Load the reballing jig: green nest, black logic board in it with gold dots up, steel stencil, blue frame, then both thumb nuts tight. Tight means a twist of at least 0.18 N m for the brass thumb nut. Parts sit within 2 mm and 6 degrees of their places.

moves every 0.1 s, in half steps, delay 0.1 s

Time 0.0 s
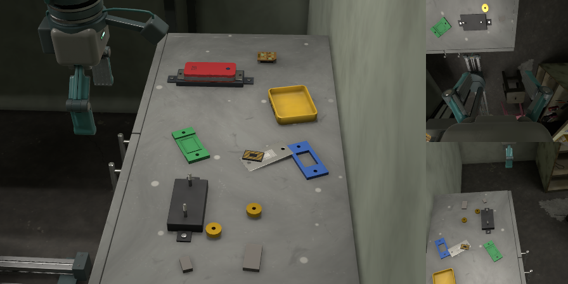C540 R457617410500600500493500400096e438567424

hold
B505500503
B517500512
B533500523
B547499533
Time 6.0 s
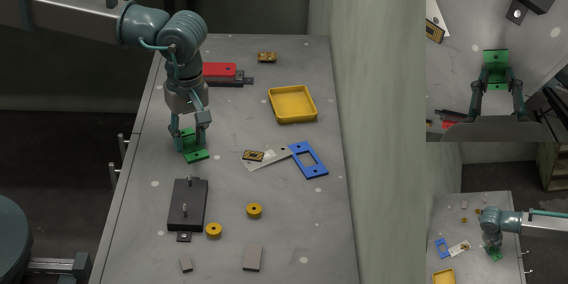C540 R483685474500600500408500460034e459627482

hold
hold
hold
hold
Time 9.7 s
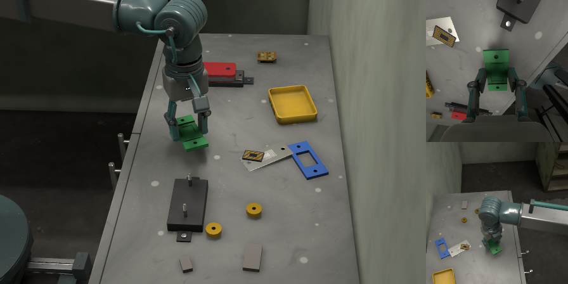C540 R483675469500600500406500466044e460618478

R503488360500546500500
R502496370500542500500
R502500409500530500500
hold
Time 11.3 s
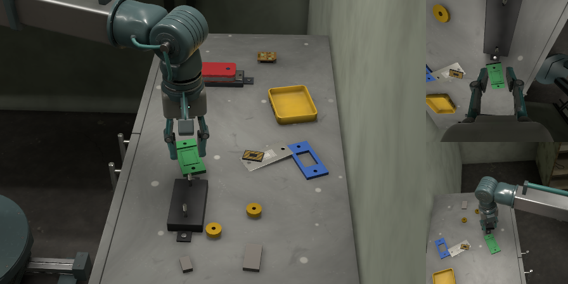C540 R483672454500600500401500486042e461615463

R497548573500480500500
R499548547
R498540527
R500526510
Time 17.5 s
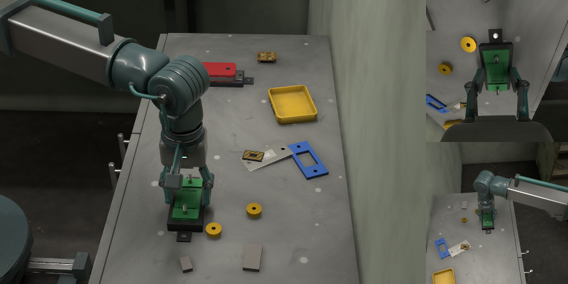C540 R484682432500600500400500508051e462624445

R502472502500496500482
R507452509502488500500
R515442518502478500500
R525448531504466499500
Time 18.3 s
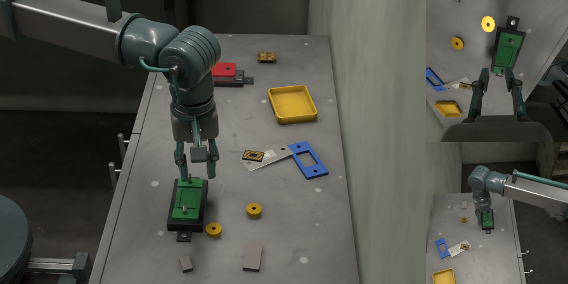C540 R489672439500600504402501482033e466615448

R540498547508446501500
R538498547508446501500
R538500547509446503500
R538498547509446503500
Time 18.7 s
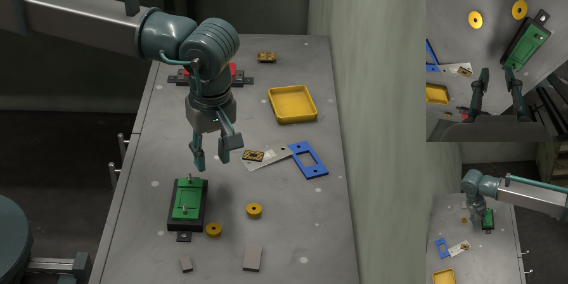C540 R495671446498600508411502455033e473615452

R540500547509446503500
R539498545509446503500
R540498547509446505500
R538498547507446505500
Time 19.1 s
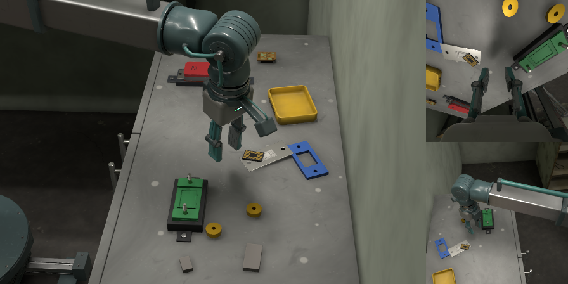C540 R501671453494599511427503432033e481615457

R537500545507446505500
R537502545507446505500
R537508545505448507500
R534524539505454505500
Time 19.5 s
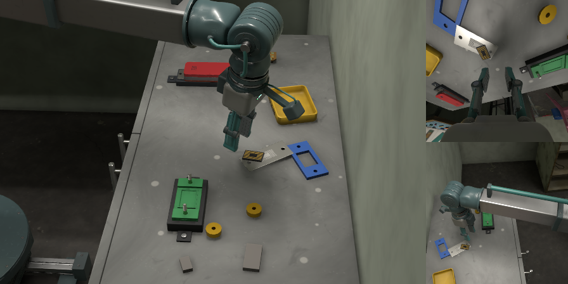C540 R506671460487598512450504414033e489615462

R528540534503460506500
R520546523503472504500
R510544515
R505532507
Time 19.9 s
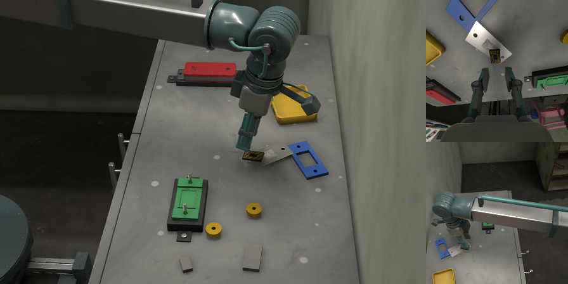C540 R511676465482598510468504405033e497620467

hold
R500508502500498500500
hold
R500502500
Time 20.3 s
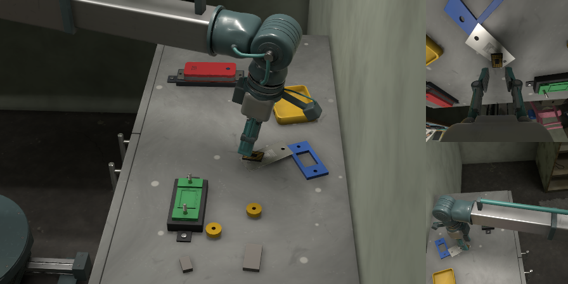C540 R511679465482598510470505405033e498623468

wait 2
R500508500
R500516500
R500524500
R500528500
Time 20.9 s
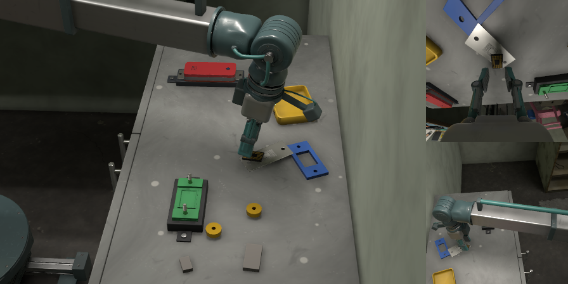C540 R511680465482598510470504405033e498624468

R500524500
R500516500500500500486
hold
hold
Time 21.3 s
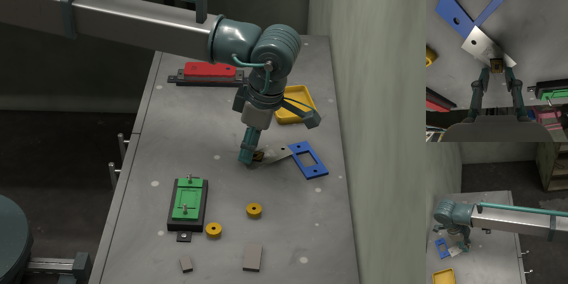C540 R511684465482598510470504405033e498627468

hold
hold
hold
hold
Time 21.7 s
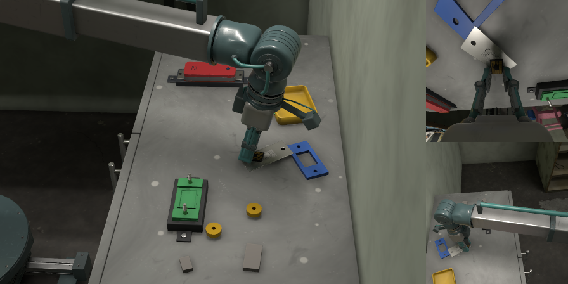C540 R511685465482598510470504405023e498628468

R500488500500500500495
R500470500
R497442496500494500500
R493422491500486500500
R485426482500472502500
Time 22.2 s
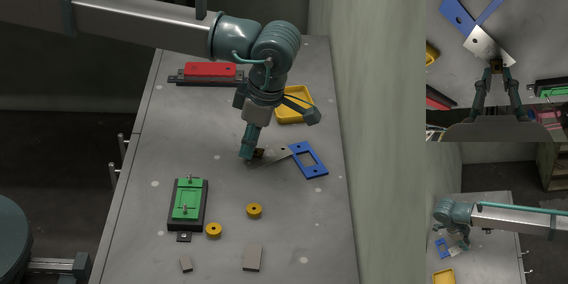C540 R511681465482598510471504404023e498625468

R478444473500462502500
R473468468498452502500
R470484464498448502500
R470494462498446502500
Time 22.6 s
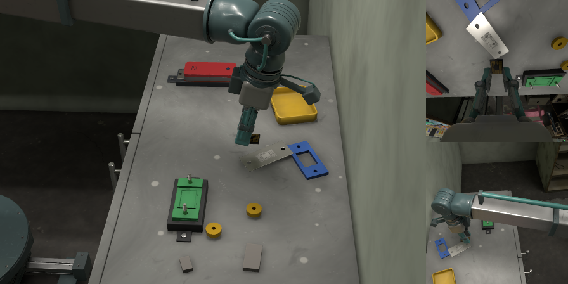C540 R508671462480598507488504401023e496616467

R470498462498444502500
R470500460498444502500
R470500462498444500500
R470500462496444501500
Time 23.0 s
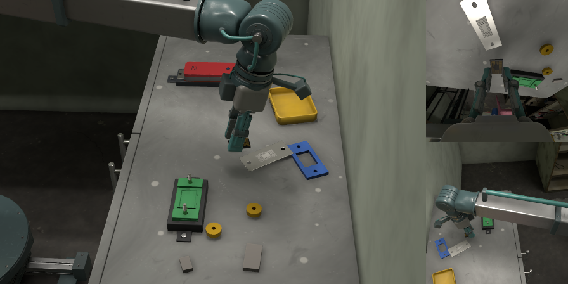C540 R504671456478597500517504401023e493615466

R470500462496444501500
R470500462496444501500
R472500462498446502500
R470500464498446502500
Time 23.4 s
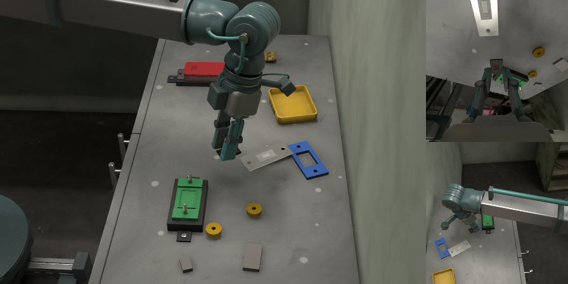C540 R499671450479597492545502411023e488615465

R470500462498444500500
R470500462498444500500
R470498462498444500500
R472498462498446500500
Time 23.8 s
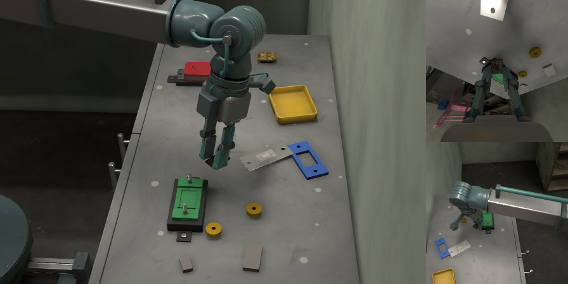C540 R494671445482597485569502428023e482616463

R472500464498444500500
R472500464496444499500
R470500464496444499500
R470500464496446499500
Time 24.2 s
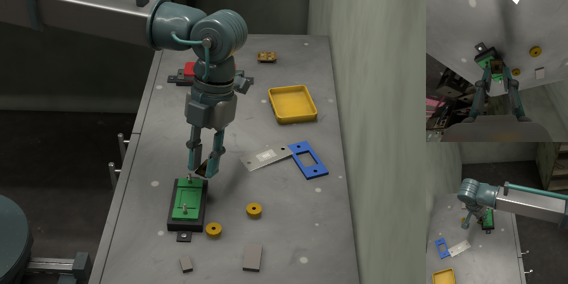C540 R490671439487597480587501451023e475616461

R470504464498446500500
R475510467498450500500
R479518471498456500500
R484526478500468498500
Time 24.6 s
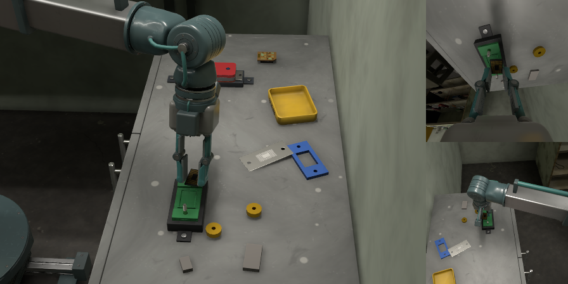C540 R486671433494597475597500477023e467616459

R490530485500480498500
R495524493
R498516498
R498506500500498500500
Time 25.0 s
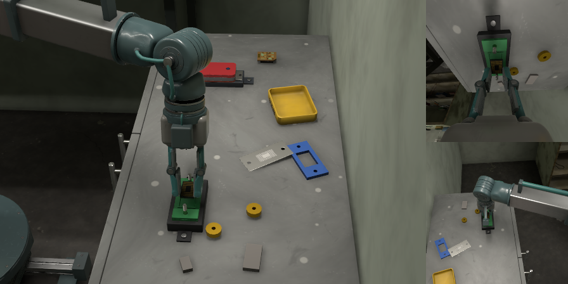C540 R484675431498597475600500492023e463620457

hold
hold
R500500500
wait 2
R500510498
R500518498
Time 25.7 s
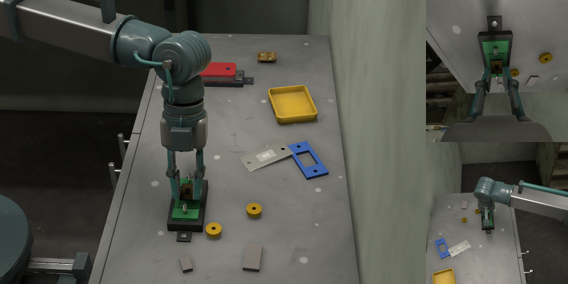C540 R483676431498597475600500492023e462620457

R500522498
R500518498
R500512500
hold
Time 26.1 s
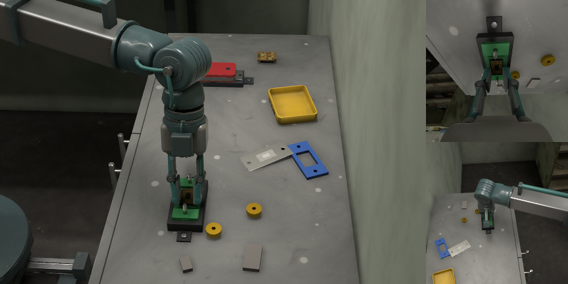C540 R483679430498597474600500492023e462623457

hold
hold
R500502500500500500510
R500502500500500500508
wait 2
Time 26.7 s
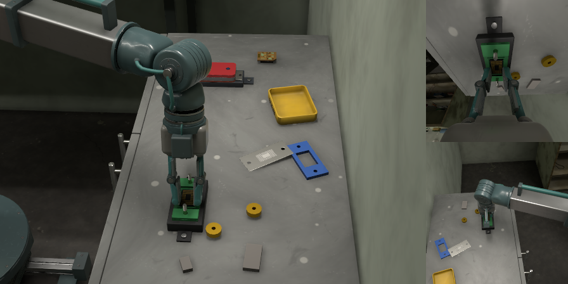C540 R483679430498597474600500492023e462623457

hold
hold
R500486500
R503472504500502500522
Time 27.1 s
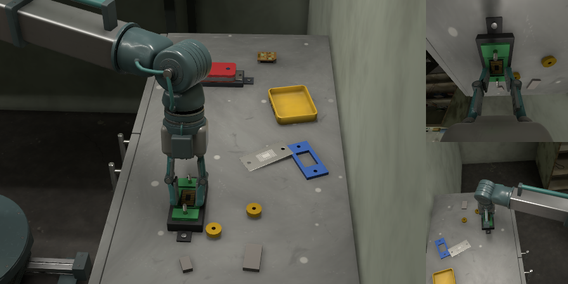C540 R483679430498597474600500492031e462624457

R512456512500512500500
R524448525500522500500
R540458538500534500500
R550472549500544500500
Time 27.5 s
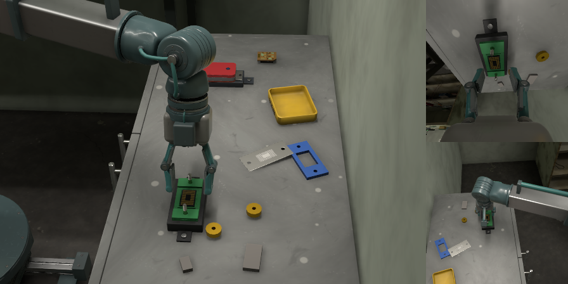C540 R485673432497597475599500486053e464619458

R557488556498550500500
R560496560498552500500
R560498562498554500500
R560500562500554500500
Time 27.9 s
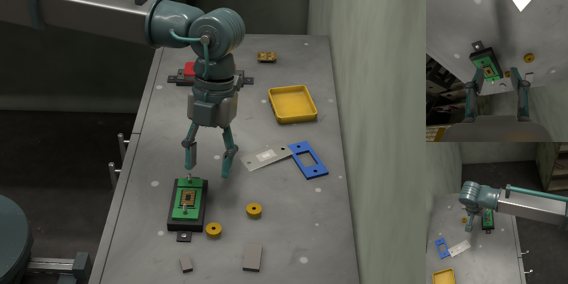C540 R494671441490596476592500461053e475616464

R562500559500554500500
R562502561500554500500
R562502561500554500500
R562502561500554500500
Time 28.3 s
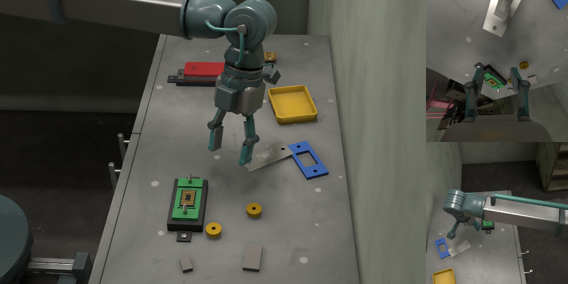C540 R503671450484596479577499437053e488616470

R562504561500554500500
R560512560500552502500
R553528553500546502500
R543544544500538500500
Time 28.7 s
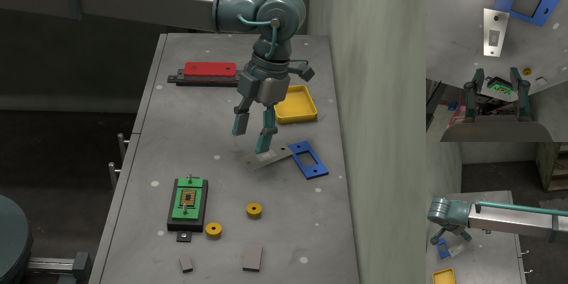C540 R513672459478596484556499417053e500617475

R529550530500526500500
R517544518500516500500
R507530509
R503518504
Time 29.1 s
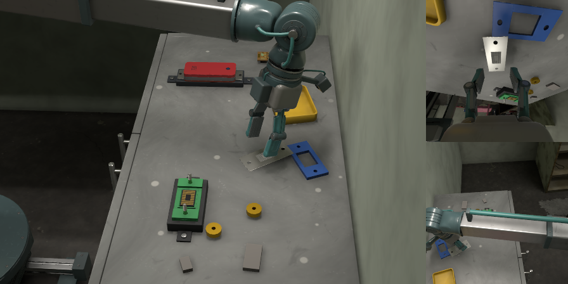C540 R517679464476596487544499410053e507623478

hold
hold
hold
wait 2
R502508500
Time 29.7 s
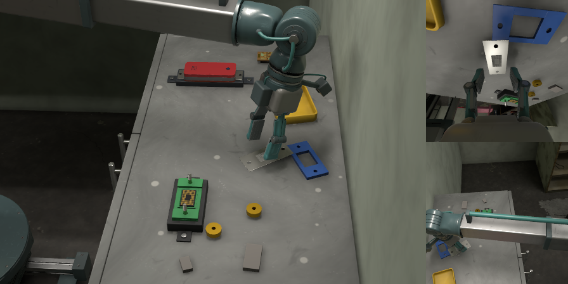C540 R517680464476596488543500410053e507625479

R502518500
R502526500
R500528500
R500522500
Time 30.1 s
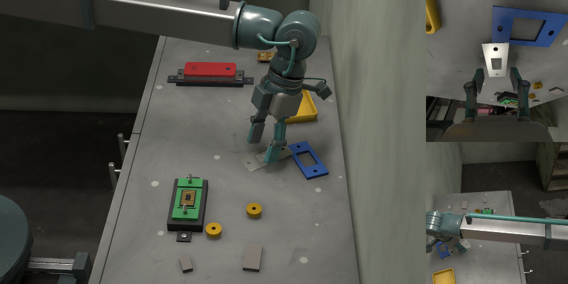C540 R518683464476596488543500410053e508627479

R500516500500500500485
hold
hold
hold
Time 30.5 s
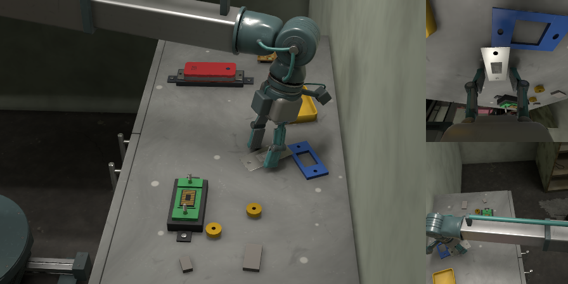C540 R518685464476596488543500410046e508629479

hold
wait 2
R500488500
R498470498
R495442495500496500500
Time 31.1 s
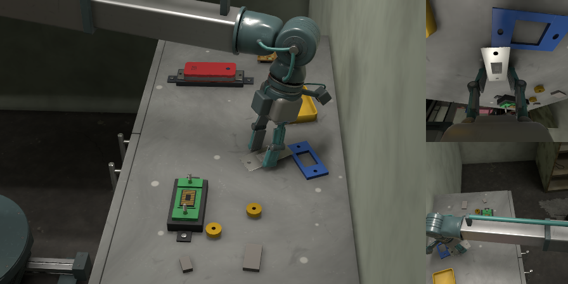C540 R518685464476596488543500410043e508629478

R486420488500490500500
R471422472500476500500
R457438458498462502500
R445460446498452502500
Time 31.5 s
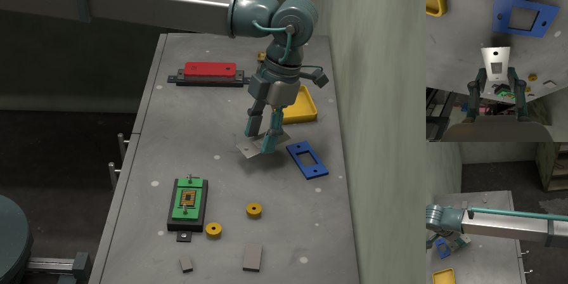C540 R515674462477596486549500413043e506620478

R440480440497448505500
R438492439497446505500
R438498439496446503500
R438500439496444503500
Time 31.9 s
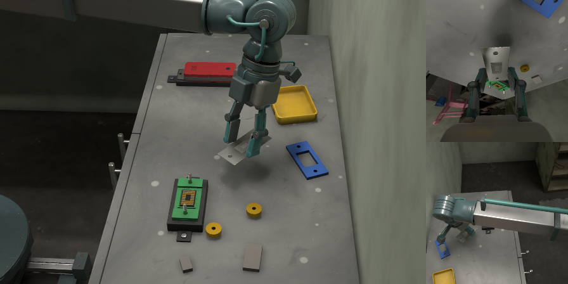C540 R506671453480596479571500430043e496616474

R438500439496446503500
R438500439496446503500
R438498439496446503500
R438500439496446503500
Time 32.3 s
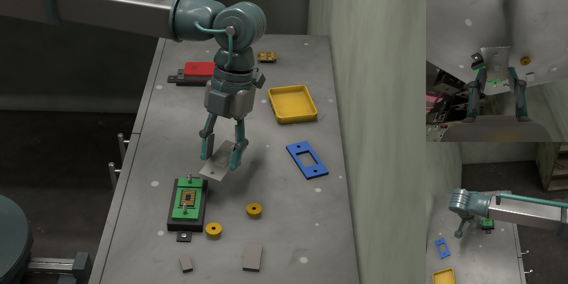C540 R497671444485595472588500453043e483617469

R438500441496446501500
R445502446496450501500
R450504453496456501500
R464508465496468501500
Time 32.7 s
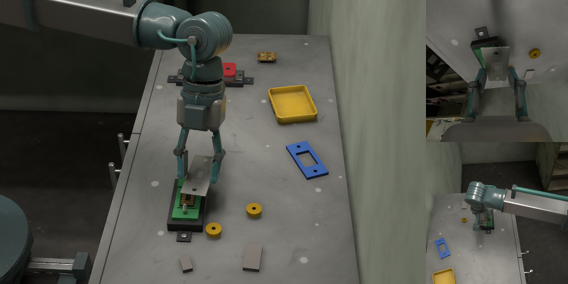C540 R488671435493594468598500479043e470617464

R474512476498478500500
R486512488498488500500
R493508493
hold
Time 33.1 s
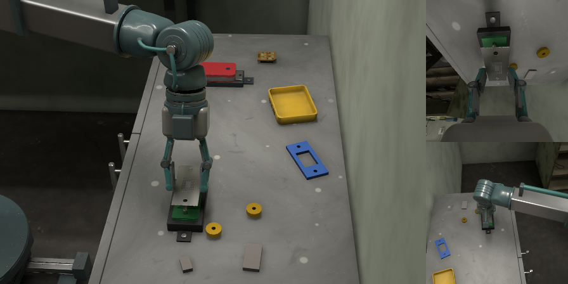C540 R484672431497594466600500491043e463619462

R498502498500498500500
hold
R500500500
hold
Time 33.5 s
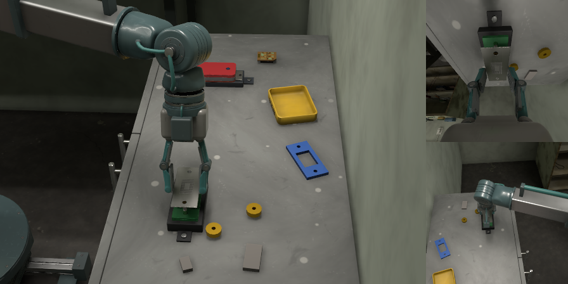C540 R483673431498594466600500493043e462619461

hold
R500508500
R500518500
R500530500
R500534500
R500530500
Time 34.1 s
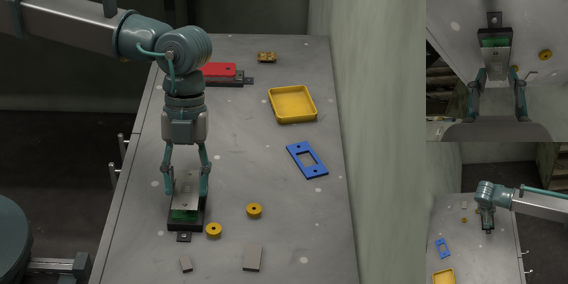C540 R483675431498594466600500493043e462621461

R500522502
R500514502
hold
R500512500
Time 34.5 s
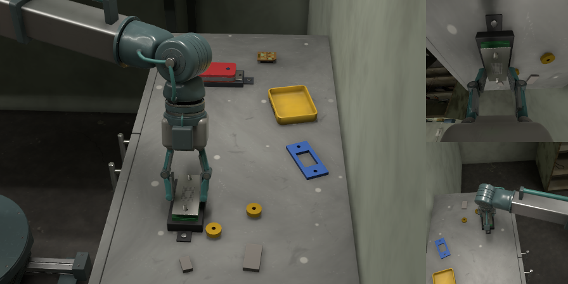C540 R483678431498594466600499493044e462624462

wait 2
R498506500
R498502500
R498498502
R498496502
R500494500
